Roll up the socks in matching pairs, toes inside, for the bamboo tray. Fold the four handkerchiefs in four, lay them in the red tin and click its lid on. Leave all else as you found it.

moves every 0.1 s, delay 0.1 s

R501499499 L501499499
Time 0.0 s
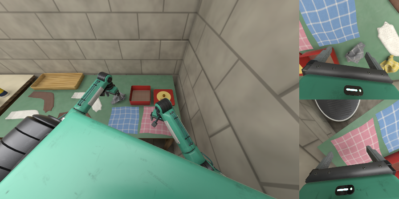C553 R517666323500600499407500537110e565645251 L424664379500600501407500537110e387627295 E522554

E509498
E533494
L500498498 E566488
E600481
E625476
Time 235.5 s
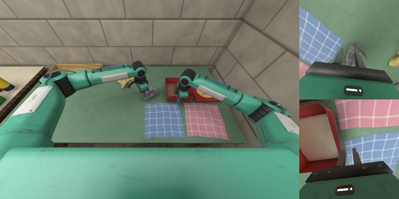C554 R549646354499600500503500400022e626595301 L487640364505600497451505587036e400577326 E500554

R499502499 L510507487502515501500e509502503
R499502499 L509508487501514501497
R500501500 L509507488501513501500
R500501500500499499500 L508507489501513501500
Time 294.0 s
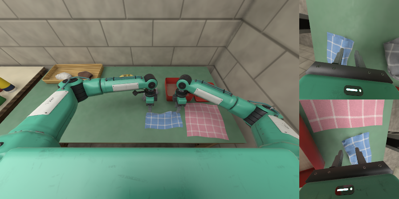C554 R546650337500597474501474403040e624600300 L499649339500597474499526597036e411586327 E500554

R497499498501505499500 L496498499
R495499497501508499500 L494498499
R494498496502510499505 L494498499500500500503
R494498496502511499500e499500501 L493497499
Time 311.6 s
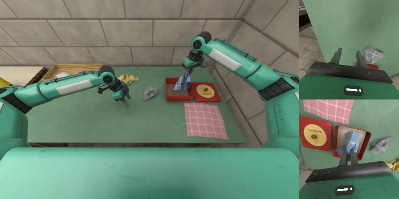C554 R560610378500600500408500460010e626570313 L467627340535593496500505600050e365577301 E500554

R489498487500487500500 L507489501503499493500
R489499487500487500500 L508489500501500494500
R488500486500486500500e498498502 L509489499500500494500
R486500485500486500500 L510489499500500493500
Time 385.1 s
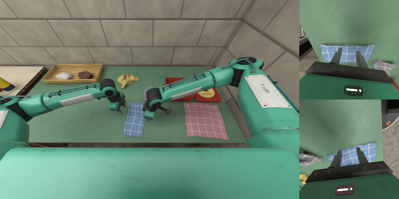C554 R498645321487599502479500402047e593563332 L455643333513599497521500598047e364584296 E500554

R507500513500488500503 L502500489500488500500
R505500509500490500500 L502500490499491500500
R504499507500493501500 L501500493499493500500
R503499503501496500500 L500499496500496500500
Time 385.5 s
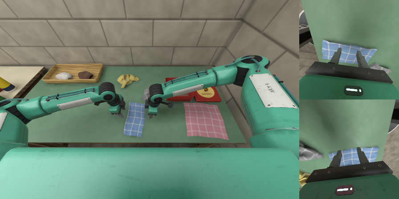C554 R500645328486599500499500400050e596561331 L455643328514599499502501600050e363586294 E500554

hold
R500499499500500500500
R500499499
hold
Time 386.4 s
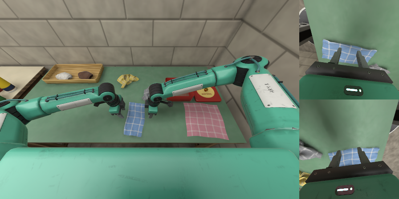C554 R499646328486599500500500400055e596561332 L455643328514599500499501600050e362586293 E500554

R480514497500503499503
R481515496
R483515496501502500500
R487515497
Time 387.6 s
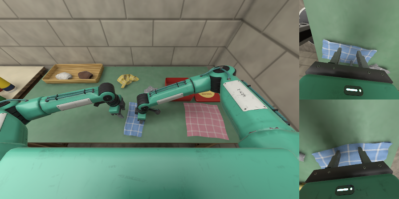C554 R485662326488599501496500400058e578574334 L455643328514599500499501600050e363586293 E500554

hold
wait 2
R501500499
hold
R501501499
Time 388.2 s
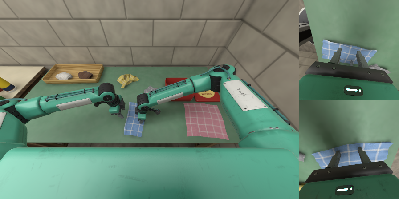C554 R485662326488599501496500400058e578573334 L455643328514599499499501600050e362585294 E500554

hold
R499501499
R497501499
R496500499
R496500499
R495500499
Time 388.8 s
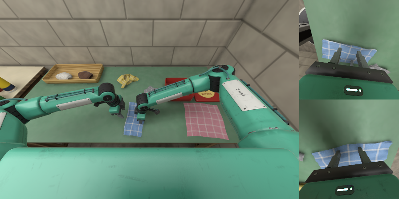C554 R484662326488599501496500400058e577573334 L455644328514599500499501600050e362585294 E500554

R495500499
R495500499
R496500499
R496500499
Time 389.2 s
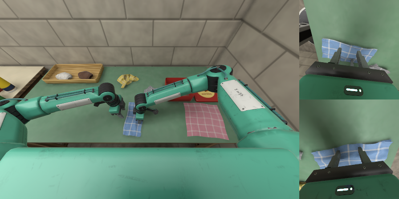C554 R481662326488599501496500400058e575574334 L455643328514599499499501600050e362585294 E500554

R496500499
hold
hold
hold
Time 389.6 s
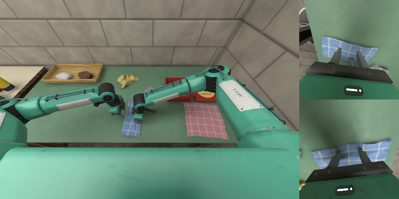C554 R480662326488599501496500400058e573574335 L455643328514599500499501600050e362585294 E500554

R500498499500501501506 L503504500500501497509
R500497499500503502512 L505510501500502494518
R499495499501504503500 L506515501500503492500
R499494499501504504506 L507517501500504491508
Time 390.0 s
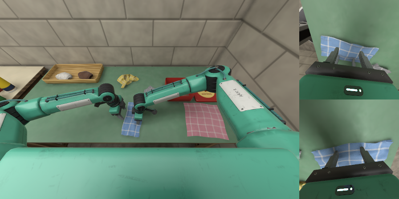C554 R480661326487599501494500400070e574574334 L456646328518598499501501600068e362586292 E500554

R500495500500503503500 L507517501500503492500
R501497499500503502500 L506516501500502494500
L505514501
R500500499 L505512500501501499500
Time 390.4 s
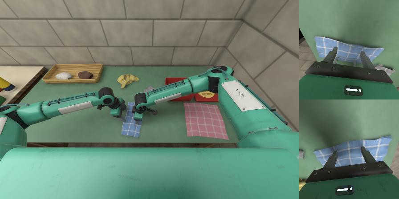C554 R479660326483599502489500401076e577575334 L458652329528596498505500600076e361589289 E500554

R500501499 L505510500
R500502499 L504509500
R500502499 L503507500
R500501499 L503505500
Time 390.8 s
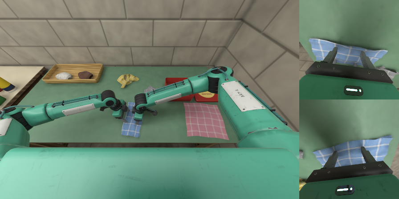C554 R479660326483598502488500401076e576575334 L460658330529596498506500600076e363592289 E500554

hold
L501500499
hold
hold
R501500499 L501500499
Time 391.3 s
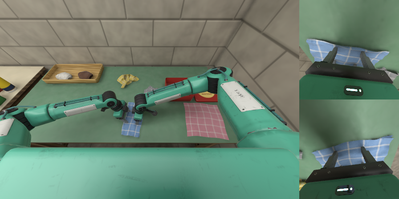C554 R479661326483598502488500401076e576575334 L461660330529596499506500600076e363593289 E500554

R500501499 L501501499
R500502499 L502502499
R500502500 L502502499
R501502500 L501502499
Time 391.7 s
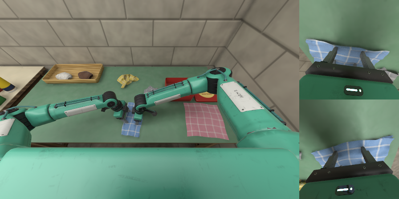C554 R479662326483598502488500401076e576576334 L461660330529596499506499600076e363593289 E500554

R501502500
L501501499
hold
R501502500501500500494 L501502499499500500495
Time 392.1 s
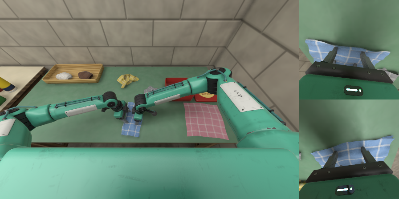C554 R478662326483598502489500401076e576576334 L461661330529596499506499600076e363593290 E500554

hold
L501502499500500500497
R501502500500500500497
hold
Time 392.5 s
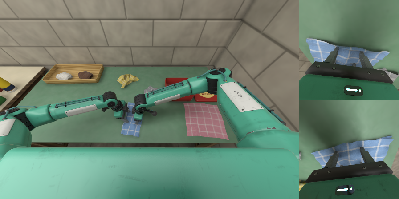C554 R478662326483598502489500401068e576576334 L461661330530596499506499600068e364593290 E500554

R501501500
R501501500501500500496 L501502498500500500496
R501502500
hold
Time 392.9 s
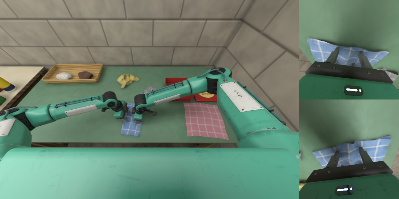C554 R478662326483598502489500401064e576576334 L461661330530595499506499600064e363593290 E500554

L501501499
R501501500501500500494 L501502499499500500494
hold
R501502500
hold
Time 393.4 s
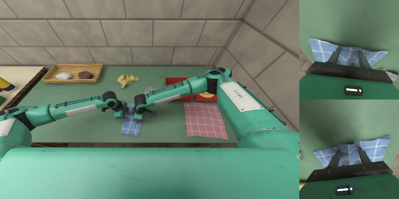C554 R478662326483598502489500401058e576576334 L461661330530595498506500600058e364593290 E500554

hold
hold
hold
hold
hold
hold
hold
hold
hold
hold
hold
hold
hold
R501501500
hold
R501502500
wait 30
R501502500500500500494 L501502499500500500494
hold
hold
L501502498499500501497
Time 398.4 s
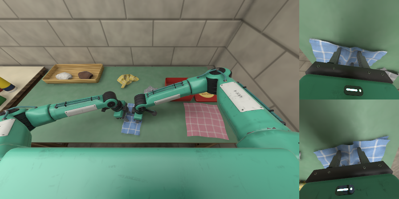C554 R478662326483598501489499401052e576576334 L461661330530595499506499600053e363593290 E500554

hold
L501502499500500500500
R501502500501501500494 L501502499500500500496
hold
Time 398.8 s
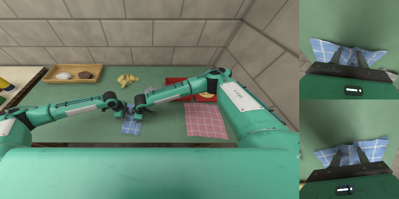C554 R478662326483598501489499401052e575576334 L461661330530596499506500600050e364593290 E500554

R501502500500500500497
hold
R501502500501500500496 L501502498500500500494
hold
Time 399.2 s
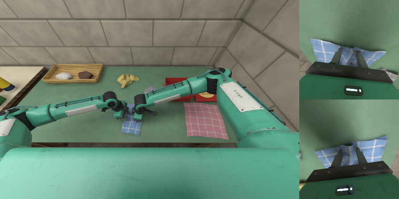C554 R478662326483598501489499401044e575576334 L461661330529596499506500600046e364593290 E500554

hold
hold
hold
hold
hold
hold
hold
hold
L501503499
hold
L501502498
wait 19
L501503499
hold
L501502498
hold
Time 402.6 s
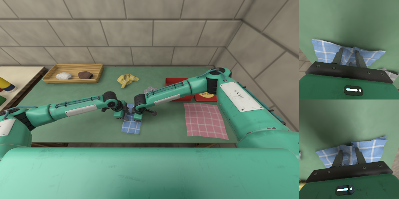C554 R478662326483598502489500401040e575576334 L461661330530596499506499600040e364593290 E500554

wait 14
R502502500500500500494 L501502499499500500494
hold
hold
L501503498500500500497
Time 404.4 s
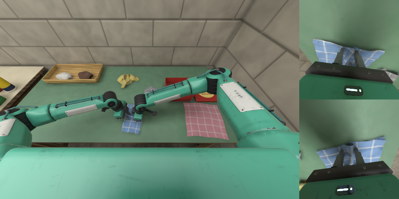C554 R478662326483598502489500401034e576576334 L461661330530595498506500600035e364593290 E500554

hold
L501502498
R501502500501500500494 L501502499500500500496
hold
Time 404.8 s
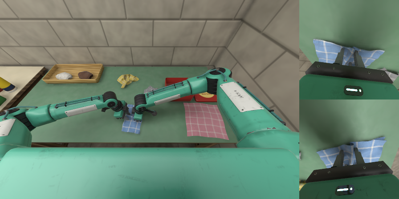C554 R478662326483598502489500401034e576576334 L461661330530595499506500600028e364594290 E500554

hold
hold
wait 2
R501502500500500500494 L501502499499500501494
hold
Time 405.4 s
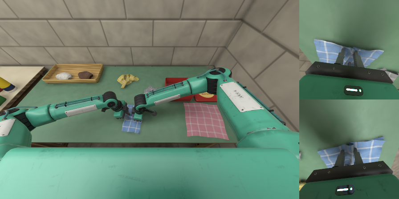C554 R478662326482598502489500401028e576576334 L461661330530595499506500600027e363594290 E500554

L501502499500500500497
R502502500500500500497
hold
hold
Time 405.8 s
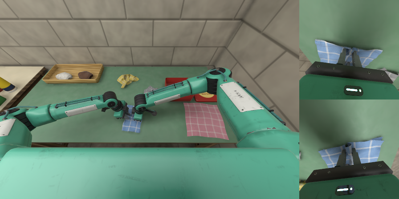C554 R478662326482598502489500401020e576576334 L461661330530595499506500600020e364594290 E500554

R501502499501500500496 L501503498500500500496
hold
L501502498
hold
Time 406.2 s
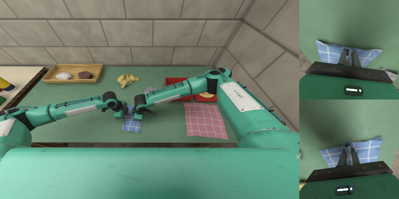C554 R478662326482598502489500401016e576576334 L461661330530595499506499600017e363594290 E500554

R501502500500501500494 L501502498499500500494
hold
R501502500500500500500
hold
R501502500500500500494 L501503499500500501494
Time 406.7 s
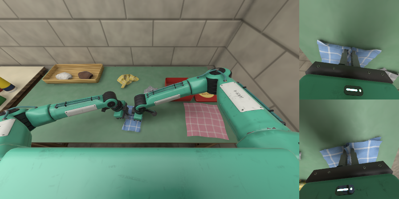C554 R478662326482598502489500401012e576576334 L461661330530595498506500600012e363594290 E500554

R502502500500500500494 L501502499500500501494
R502502499500500500495
R501502499500500500495
R501502499500500500495
L501503498500500500490
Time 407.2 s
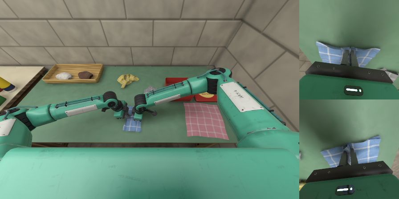C554 R478662326482598502489500401010e576576334 L461661330529596499506500600006e364594290 E500554

hold
L500502498
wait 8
R501500499500500500510
R502501499
R502501500500501499500
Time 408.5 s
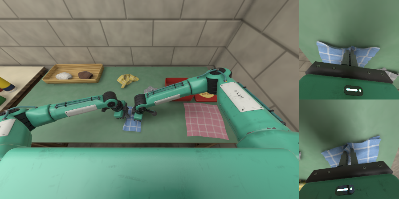C554 R478662326482598502489500401010e576576334 L461660330530595499506499600003e363594290 E500554

R503501499
R504501499
R507501499
R508501499
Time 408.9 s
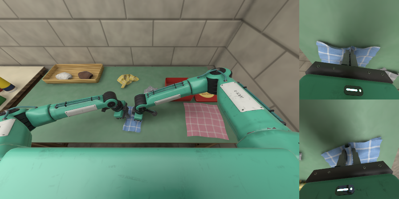C554 R479662326483599502488500401020e576576334 L461660330530595499506499600003e364594290 E500554

R508501499
hold
hold
hold
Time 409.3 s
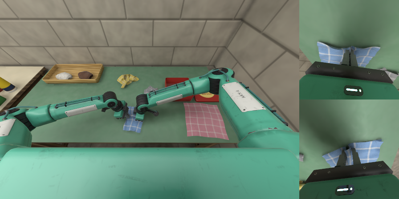C554 R481662326483599502488500401020e578576334 L461660330530595499506499600003e364594290 E500554

R503501499501500500495
hold
hold
hold
R502502499500500499495
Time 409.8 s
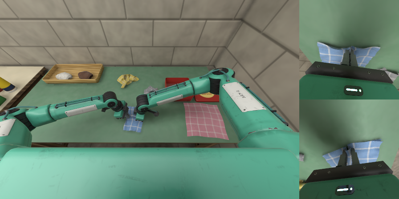C554 R481662326482598503488500401015e578576334 L461660330530595499506499600003e364594290 E500554

hold
hold
hold
R502501499500500500494
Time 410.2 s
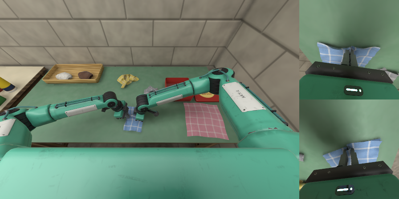C554 R481662326483599503488500401011e578576334 L461660330530595499506499600003e364594290 E500554

R502501499500500500494
R502501500500500500495
R502501500500500499495
R502501499500500499495
hold
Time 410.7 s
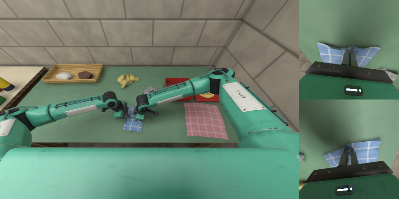C554 R481662326483598502488500401010e578576334 L461660330530595499506499600003e364594290 E500554

R502501499500500500500
hold
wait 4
R502499499500500500510
R501497499500500500507
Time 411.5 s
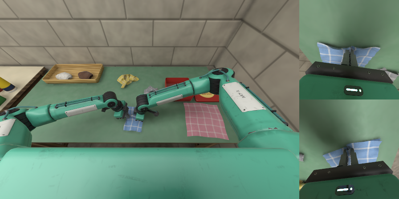C554 R481662326483598502488500401010e578576334 L461660330530595499506499600003e364594290 E500554

R500497498
R499498496500500500507
R498499495
R498500495
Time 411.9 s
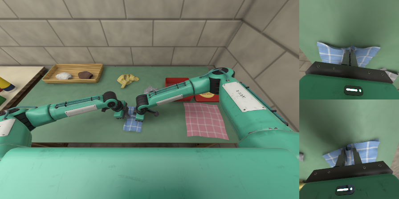C554 R481661325483599502488500401024e578576334 L461660330530595499506499600003e363594289 E500554

R499501497
R500503499
hold
hold
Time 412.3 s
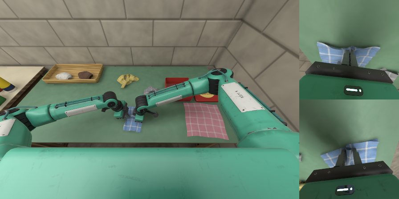C554 R480662324483599502488500401024e577577334 L461660330530595499506499600003e363594290 E500554

hold
R501501499
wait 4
R501502499
R501502500500500500496
R501501501
R501501502500500500492
R501502502
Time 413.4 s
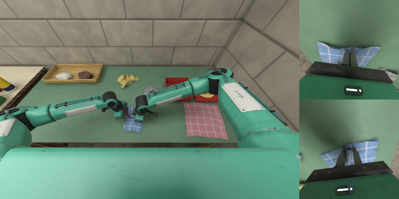C554 R480662324483599502488500401024e577577334 L461660330530595499506499600003e363594290 E500554

R501502502501500500490
R502501502501500500495
R502501503500500500495
R502502503
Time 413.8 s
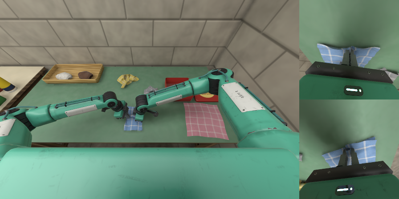C554 R480662325483598502489500401011e578577334 L461660330530595499506499600003e364594290 E500554

R501502502501500500495
R501501502501500500495
hold
R502502501
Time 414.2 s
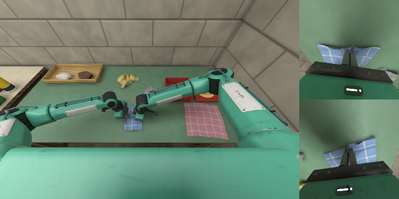C554 R480662326483598502489500401005e578577334 L461660330530595499506499600003e363594290 E500554

hold
hold
R501501500
hold
R501502500
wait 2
R501498500 L500499499
R501493500 L500495499
R501488500 L501489499
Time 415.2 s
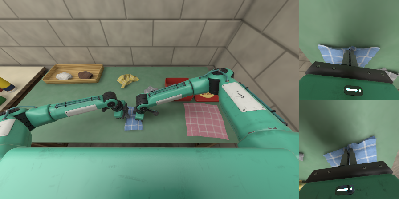C554 R481662326483598502489500401004e578577334 L461660330530595499506499600003e363593290 E500554

R502483499 L501484499
R502481499 L501481499499500501500
R502481499 L501481499
R503481500 L503481500
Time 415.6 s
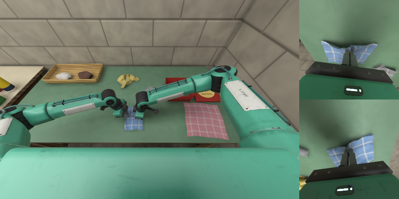C554 R481656326483598502489500401004e579573334 L461655330529596498506500600003e363591290 E500554

R505479502500499500500 L504479502
R509476504 L508476504500499501500
R512473506500498500500e515481500 L511474505
R515472508500497500500e517480499 L514473506500499502500
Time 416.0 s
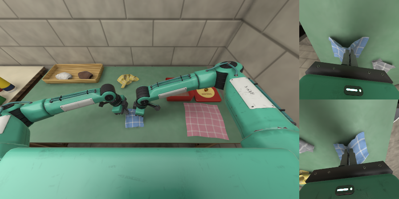C554 R482648327483598502489500401004e582568334 L462647330529596498506501600003e364589293 E500554

R517471510500497501500e518478498 L515471507500498502500
R518471510500497501500e522482496 L517471508500498502500
R519471511500497500500e522484495 L518471509500498502500
R519472511500497500500e521485494 L518472509
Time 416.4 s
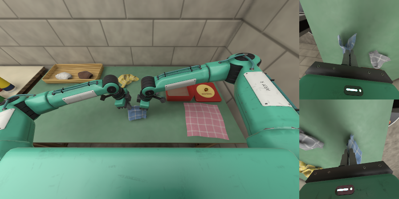C554 R489635332482598501494500400004e590559333 L469634334527596498503501600003e369586301 E500554

R518474510500497500500e520486494 L517475508501498501500
R516476509500497501500e517485495 L515477507501498501500
R515480507500497500500e516490495 L513481506
R512483506e511492495 L510484505500499501500e508496509
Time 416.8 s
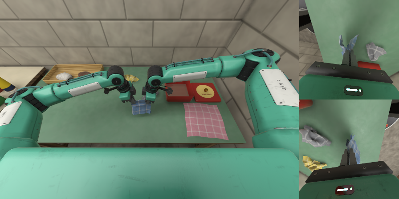C554 R496625337481598500498500400004e598553331 L476624338525597499500501600003e375583309 E500554

R508488504500499500500 L507488503e509494509
R504494502500499500500 L504494500
R502497500
hold
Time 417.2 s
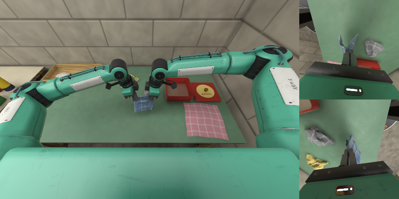C554 R499620339481598500500500400004e601551330 L479619340524597500499501600003e379581313 E500554

hold
hold
hold
hold
